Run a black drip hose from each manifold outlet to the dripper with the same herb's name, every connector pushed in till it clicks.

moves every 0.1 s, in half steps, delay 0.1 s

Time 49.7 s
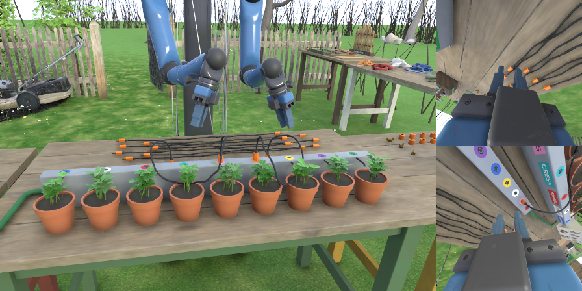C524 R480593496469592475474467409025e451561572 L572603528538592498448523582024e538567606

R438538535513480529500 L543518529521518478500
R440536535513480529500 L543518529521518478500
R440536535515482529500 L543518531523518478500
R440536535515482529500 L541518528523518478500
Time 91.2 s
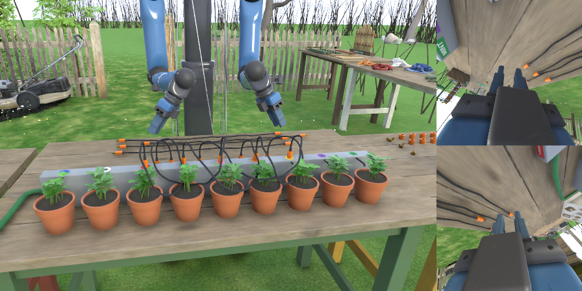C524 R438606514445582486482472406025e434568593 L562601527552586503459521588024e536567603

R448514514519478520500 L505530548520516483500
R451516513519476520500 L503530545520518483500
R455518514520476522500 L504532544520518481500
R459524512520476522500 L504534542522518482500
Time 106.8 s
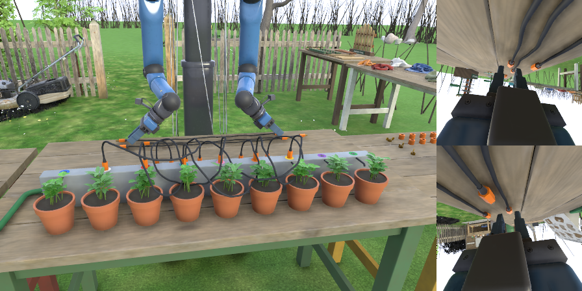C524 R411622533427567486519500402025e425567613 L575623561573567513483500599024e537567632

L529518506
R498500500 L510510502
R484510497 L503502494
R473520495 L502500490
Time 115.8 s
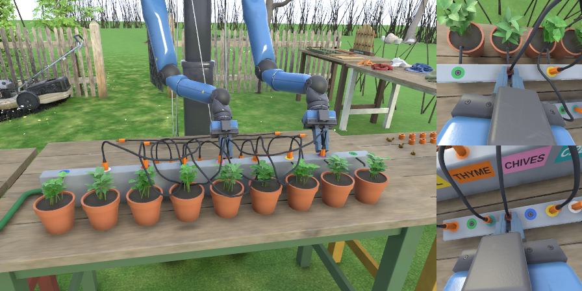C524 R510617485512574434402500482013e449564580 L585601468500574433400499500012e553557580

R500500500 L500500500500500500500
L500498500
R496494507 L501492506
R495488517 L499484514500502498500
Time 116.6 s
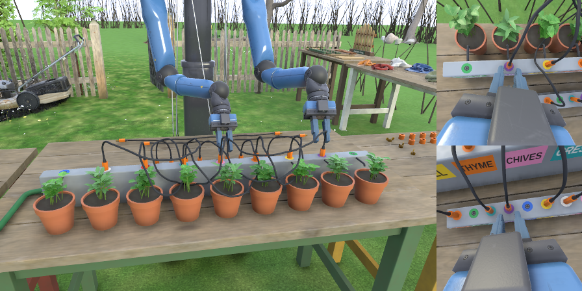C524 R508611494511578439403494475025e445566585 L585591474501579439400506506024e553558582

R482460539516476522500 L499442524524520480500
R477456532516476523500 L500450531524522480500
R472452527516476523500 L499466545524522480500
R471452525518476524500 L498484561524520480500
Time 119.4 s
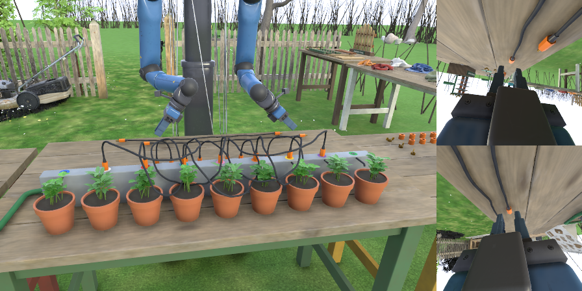C524 R438619543442581489518500402025e421567611 L586618569573567512483500599024e534566640

R495512503502500502500 L499516504500500500500
R500506500 L500506502
L500502500
R500500500
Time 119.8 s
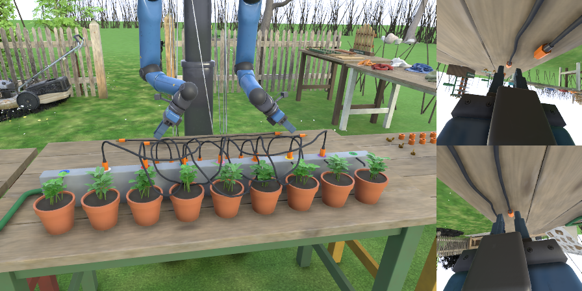C524 R437621543441580489519501402025e421567610 L586621569573567512483500599024e534566640

hold
hold
R485506495496500507500 L524506505
R469512492495502515500 L547512509
R465518493496502520500 L549518510500498500500
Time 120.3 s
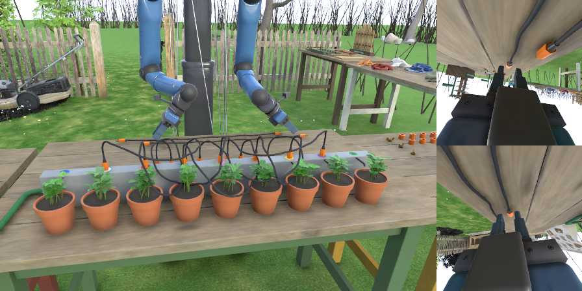C524 R434623542437577488518500402025e421567610 L592622570573567513483500599024e532566639

R467520491496500520500 L538522505
R473520493497500518500 L526522503
R482516498498500512500 L516518503
R492512500 L508512502
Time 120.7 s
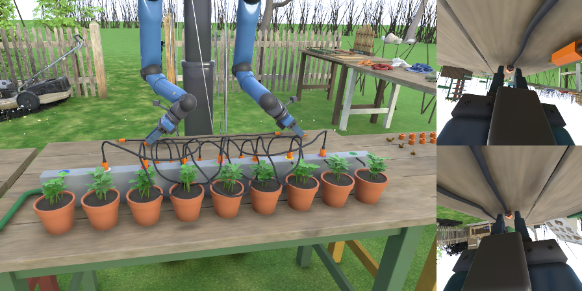C524 R428627541428568487518500402025e422567609 L598627571573567513482500598024e531566637

R498508500 L502506500
hold
hold
R500502500500500500476 L500502500500500500476
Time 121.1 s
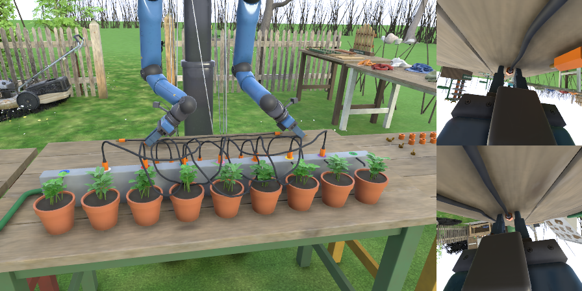C524 R428628541427567487518500402025e423567609 L598628571573567513482500598024e531566636

hold
hold
hold
L500502498
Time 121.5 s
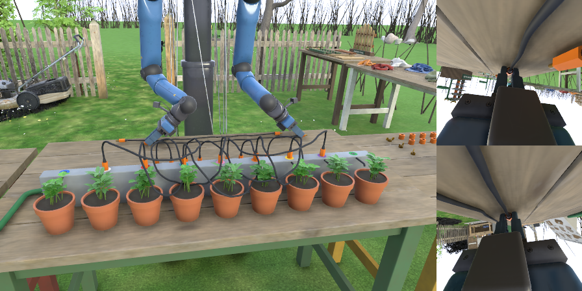C524 R428628541427567487518500402013e422567609 L598628572573567513482500598012e531566636

hold
hold
hold
R501482496496502497500 L501482496495498503500
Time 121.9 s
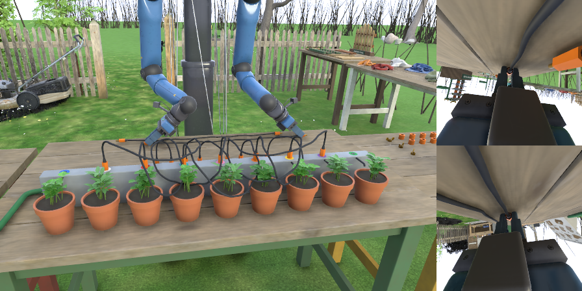C524 R428628541427567487518500402013e423567609 L598628572573567513482500598012e531566636

R502460492493504493500 L502460492493496505500
R504442489491508486500 L503440486490492508500
R509430483485510481500 L507430477486486511500
R516430471480510478500 L516430462483484515500
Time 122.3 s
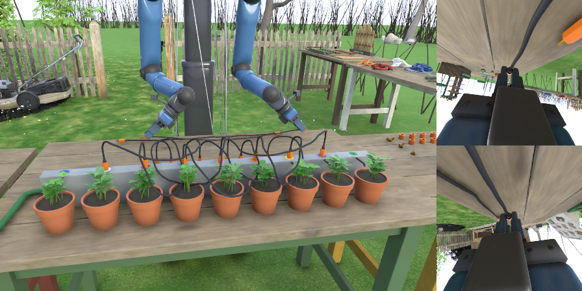C524 R429616538434573485512490401013e421567612 L599616568568572512476507597012e530566635

R520438459478510477500 L522438449483484515500
R524442450476510475500 L524442440480484517500
R527442446476510475500 L526442432480484517500
R527442446478512475500 L526440432480484517500
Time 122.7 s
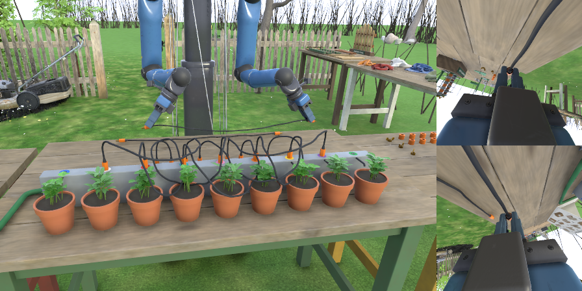C524 R434602528447581476500472404013e424567609 L604602555557582508463517591012e536568621

R529440445478514475500 L526440432480482517500
R529438445478516475500 L526440430480482517500
R529440445480518476500 L526438428478482516500
R531444447483518474500 L527442426478482518500
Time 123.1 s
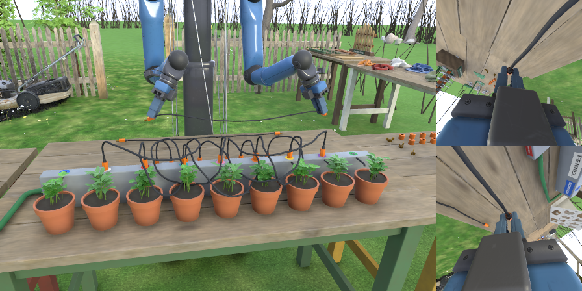C524 R441588515460586468482458411013e430568600 L610588539545589502448525582012e546566602

R532448449483518472500 L527450424478482518500
R534460452483518472500 L526462418478484518500
R537474456485518473500 L526472411478484516500
R540484461487518473500 L528480408478482516500
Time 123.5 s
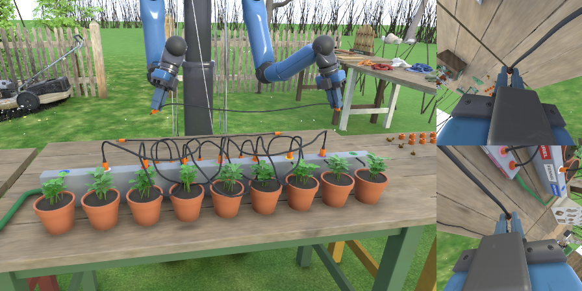C524 R448580505473589462461454420013e435567590 L616580521533594492434529569012e558559586

R540488463487520471500 L527486403478482518500
R542488461489520471500 L527488401478482518500
R546488462491520472500 L528488401476482518500
R559490469494520470500 L522490410476482518500
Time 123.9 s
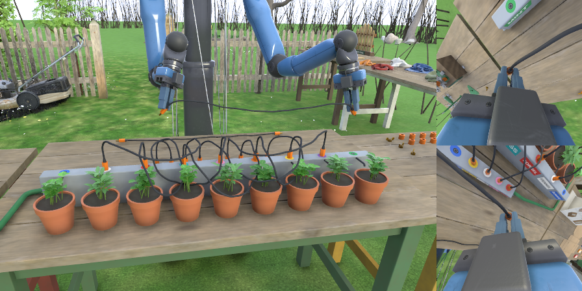C524 R458577496486590458439459432013e438566583 L622577499521596480421528554012e568549572

R573492480494520470500 L515492425476480518500
R589494495495520475500 L505496452476482518500
R600498507496520479500 L496500477478484516500
R605498515498518481500 L492504490478484516500
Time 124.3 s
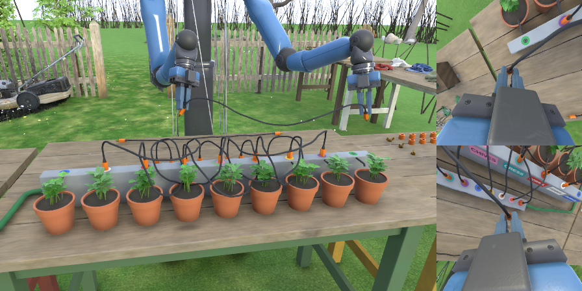C524 R474576493496590456424469443013e441565579 L623576487513594468412525540012e572544568

R607500515496518481500 L489502492481484515500
R608500513494518480500 L487502491483484515500
R604502512492518480500 L488502489481486515500
R601508514490518480500 L486506489480486517500
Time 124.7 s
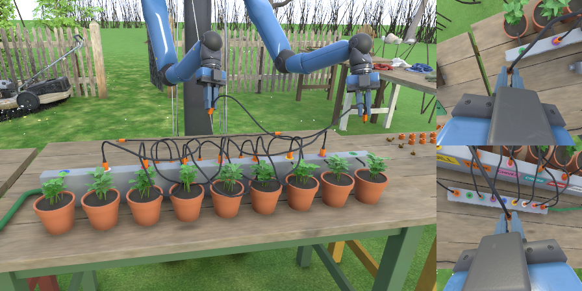C524 R501576497503587451412479458013e451563577 L621576485506589454404518523012e571547573

R601518516488518479500 L482510486480484517500
R595534517486516479500 L475516481481484515500
R586550517486516479500 L468524477481484515500
R571568514486516479500 L468528475481486515500
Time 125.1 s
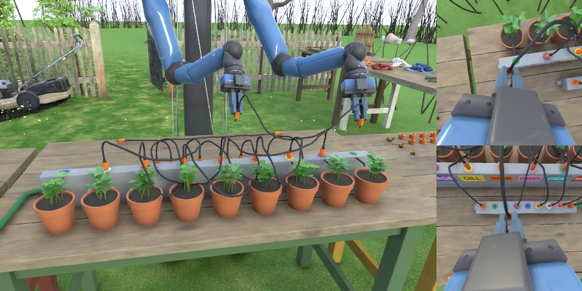C524 R520582499508582443405488470013e456562578 L617579481502583444401510511012e569550576

R556580505486516479500 L474534475483486515500
R538590491489512484500 L485540475487488512500
R523592476494508491500 L493542474491492506500
R514572460 L498538477
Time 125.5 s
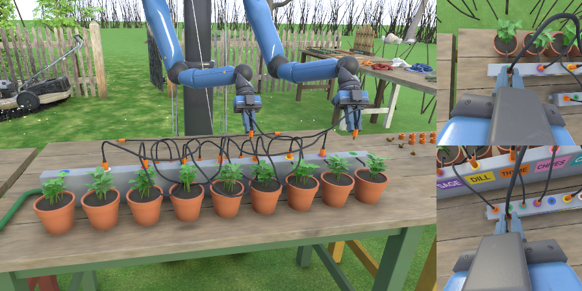C524 R532603498511575435402499482013e459561580 L612589475500576434400500500012e566553578

R510546451 L501530484
R505524456 L502520490500500500500
R501512472 L501512496
R499504485 L500504498
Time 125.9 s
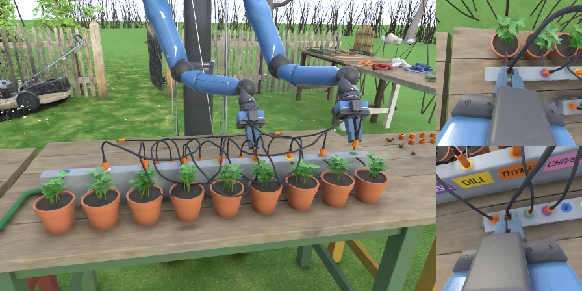C524 R534610489511575435402500482013e463559575 L612594472500575434400500500012e566552577

R499500494
hold
L500500502
hold
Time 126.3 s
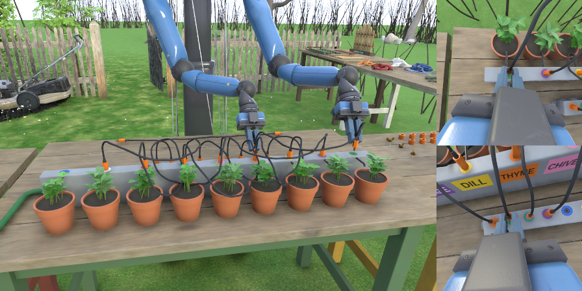C524 R534610488511575435402500482013e464558574 L612594472500575434400500500012e566552576

hold
hold
hold
hold
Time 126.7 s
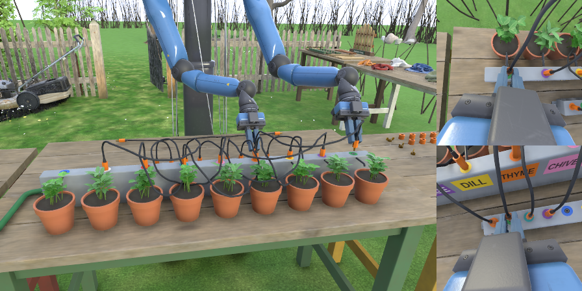C524 R534610488511575435402500482013e464558574 L612594472500575434400500500012e566552577

R500506502498500498500 L500506502498500502500
R499514504496500497500 L500512502497500504500
R500514502 L500512502
R500510500 L502510500
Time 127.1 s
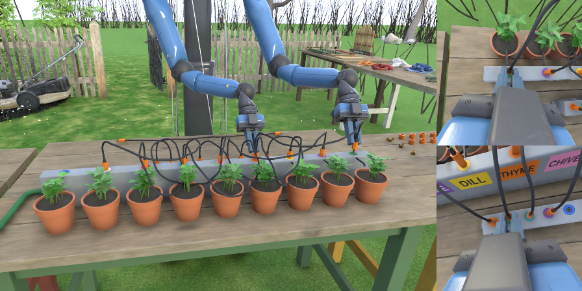C524 R534613489512574434402500482013e463559575 L612596473499574433400498500012e566552577

R502508500 L502510500
R500512502 L500512502
R498526502504500501500 L500530502504500501500
R496544501507500504500 L500548502508500502500
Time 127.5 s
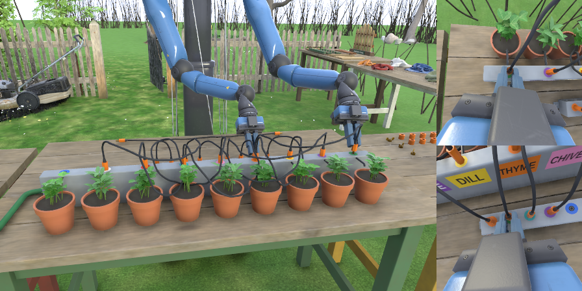C524 R534615489512574434402501482013e464558574 L612599473499574433400499500012e567551577

R494554501511500506500 L500562502514500503500
R491566502515502507500 L500578502517500505500
R491560502 L500578502
R491556502 L500566502
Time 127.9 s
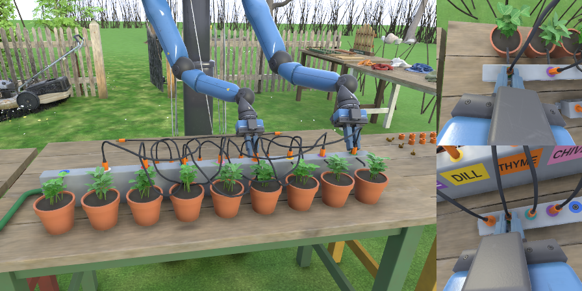C524 R534617489512574434402501482013e466556573 L612601473499575433400498500012e568549574

R494538501511500506500 L500546502512500502500
R496520499506500503500 L498522500506500501500
R498506500502500500500 L498508500502500500500
R500496500500500500500 L498498500
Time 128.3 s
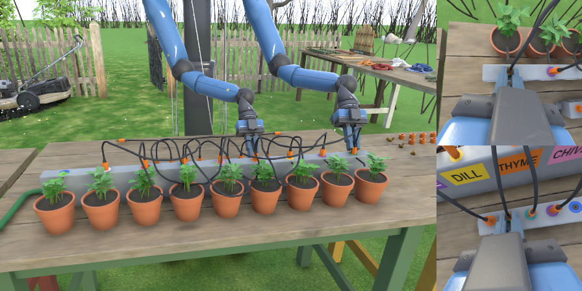C524 R534617489512574434402500482013e464559575 L612601473499574433400499500012e566552577

R500494500 L500494500500500500500
hold
hold
hold
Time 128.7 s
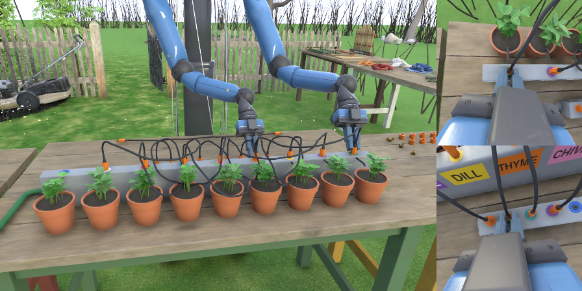C524 R534617489512574434402500482013e463559575 L612601473499575433400499499012e566552577

R500500500 L500502500
R500506500500500500512 L500506500500500500512
hold
R500502500 L500504500
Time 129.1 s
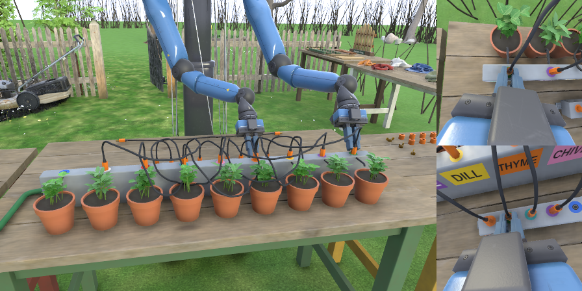C524 R534617489512574434402500482013e464558574 L612601473499575433400499500018e567551577

L500500500
R500500502 L500496500
R496494509 L499492506
R494488519 L497484514500502498500
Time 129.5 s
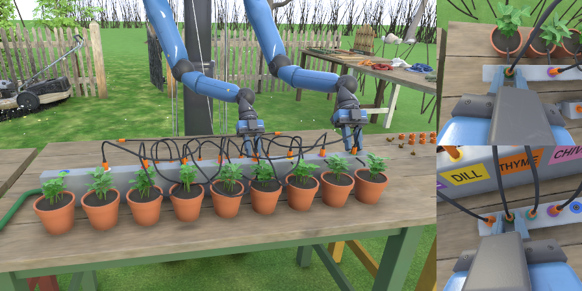C524 R534617489512574434402500482025e463558575 L612600473499575433400499499024e566552577

R493478533503496505500 L500472522505504497500
R489470545506490509500 L501460527507508493500
R480462549511486516500 L499446526513512488500
R470456549514482523500 L497440526520516483500
